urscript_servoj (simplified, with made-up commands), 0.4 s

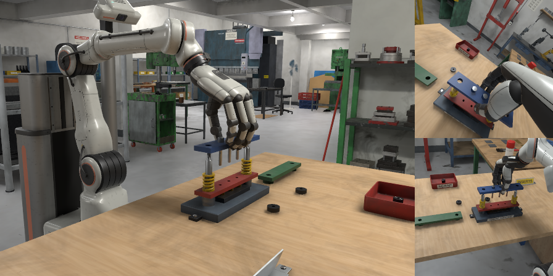R joints 5 -23 110 -9 65 -23, 504 15 1027, 1 8 -100, 100 0 1, 41, tips 22 34 177, 30 97 179, 5 95 178, -18 93 173, -39 92 155. Torso joints 296. Base. Camera 905 -801 1202, -49 85 -19, 86 50 1
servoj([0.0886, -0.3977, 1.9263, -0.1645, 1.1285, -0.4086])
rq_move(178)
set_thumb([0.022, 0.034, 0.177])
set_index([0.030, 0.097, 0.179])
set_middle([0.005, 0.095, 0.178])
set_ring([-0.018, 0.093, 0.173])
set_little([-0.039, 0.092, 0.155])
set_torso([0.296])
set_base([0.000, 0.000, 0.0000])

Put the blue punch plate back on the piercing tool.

servoj([0.0953, -0.3937, 1.9904, -0.1253, 1.0595, -0.4148])
rq_move(205)
set_thumb([0.025, 0.086, 0.157])
set_index([0.029, 0.067, 0.169])
set_middle([0.006, 0.082, 0.173])
set_ring([-0.017, 0.086, 0.171])
set_base([0.000, 0.000, 0.0004])
